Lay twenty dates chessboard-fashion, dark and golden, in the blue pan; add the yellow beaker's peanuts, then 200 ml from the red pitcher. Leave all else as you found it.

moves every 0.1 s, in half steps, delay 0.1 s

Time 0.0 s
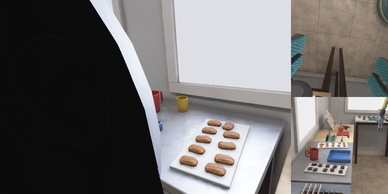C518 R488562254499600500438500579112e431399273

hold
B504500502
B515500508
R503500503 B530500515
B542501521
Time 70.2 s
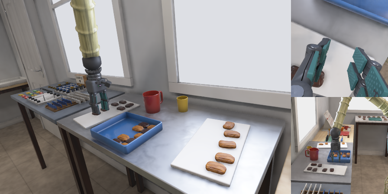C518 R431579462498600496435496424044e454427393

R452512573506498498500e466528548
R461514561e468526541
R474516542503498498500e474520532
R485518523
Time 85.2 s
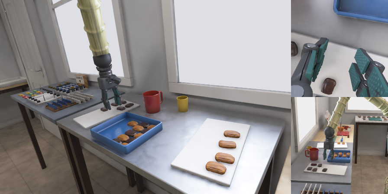C518 R445579472503600502421503438050e453428395

R440510574498508501500
R444512566498508501500
R453514554500510503500
R470518534500508503500
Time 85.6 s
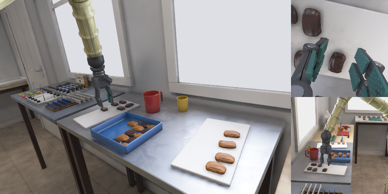C518 R432581488502600500418501443050e444435407

R484518519500506503500
R494512509
hold
hold
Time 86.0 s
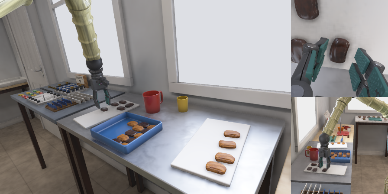C518 R428585494500600499415499447050e442440411

hold
hold
hold
R499520498502496499500
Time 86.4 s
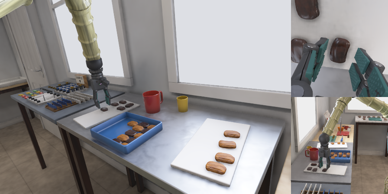C518 R428585494500600500415500447050e442440411

R499538498502494499500
R499532498500496500500
R500514500
R500504500
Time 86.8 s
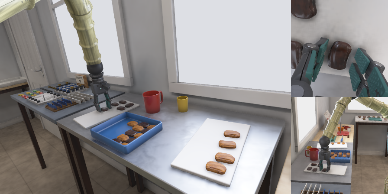C518 R428591493500600500417500445050e442443413

hold
hold
R500500500500500500483
hold
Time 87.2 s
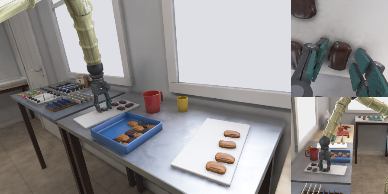C518 R428591493500600500417500445050e442444413

hold
hold
hold
hold
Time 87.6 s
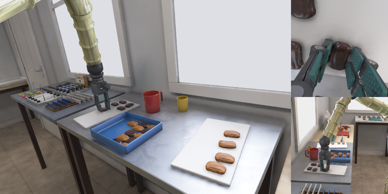C518 R428591493500600500417500445035e442444413

R502476496500498500500
R508452487500496500500
R524446458500494500500e527450453
R540458426500492500500e541448440
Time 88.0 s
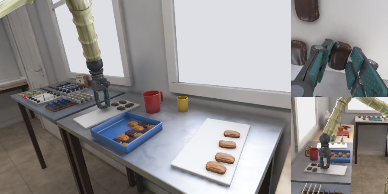C518 R429584491500600500418500443035e442440411

R551474408500492500500e544450435
R555488403500492500500
R553498404500492500500
R553500404498492501500
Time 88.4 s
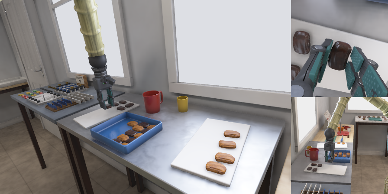C518 R440579471500600501422501438035e451429397

R553500404497490500500
R555502403499490498500
R553502404500492500500e541480438
R550504406498492501500e545484437
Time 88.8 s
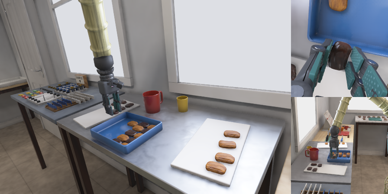C518 R452580450500600501426501433035e459422384

R547504416497492500500e536488444
R540506429499492498500
R528508450499492498500
R517508470499494498500
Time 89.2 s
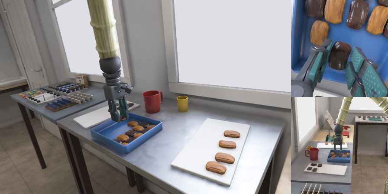C518 R462581432500600501430500428035e468419372

R509506486
R502502496
hold
hold
